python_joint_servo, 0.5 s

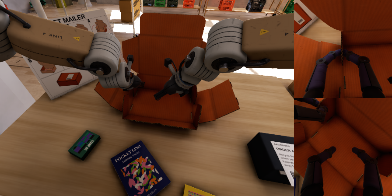R joints 117 1 -120 85 -41 3 -130, 522 7 68, 41 33 -85, 63 -78 0, 43, tips 0 -27 147, 0 32 149. L joints 113 13 -119 96 -55 -29 -101, 578 135 64, 73 -4 -69, -4 -100 0, 0, tips 0 4 145, 0 -9 146. Torso joints 412. Base. Head 9 44. Camera 112 13 445, 71 11 -70, 15 -99 0
right.servo_j([2.050, 0.025, -2.089, 1.479, -0.712, 0.051, -2.266])
right.gripper.move(0.043)
right.move_thumb(0.000, -0.027, 0.147)
right.move_index(0.000, 0.032, 0.149)
left.servo_j([1.966, 0.223, -2.074, 1.682, -0.965, -0.514, -1.762])
left.gripper.move(0.000)
left.move_thumb(0.000, 0.004, 0.145)
left.move_index(0.000, -0.009, 0.146)
torso.move(0.412)
base.move(0.000, 0.000, 0.000)
head.move(0.151, 0.765)

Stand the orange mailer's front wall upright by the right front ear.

right.servo_j([2.244, 0.145, -1.990, 1.825, -1.018, -0.050, -1.714])
right.gripper.move(0.031)
right.move_thumb(0.000, -0.024, 0.146)
right.move_index(0.000, 0.024, 0.146)
left.servo_j([1.961, 0.222, -2.075, 1.678, -0.962, -0.507, -1.767])
left.move_thumb(0.000, -0.020, 0.130)
left.move_index(0.000, 0.027, 0.121)
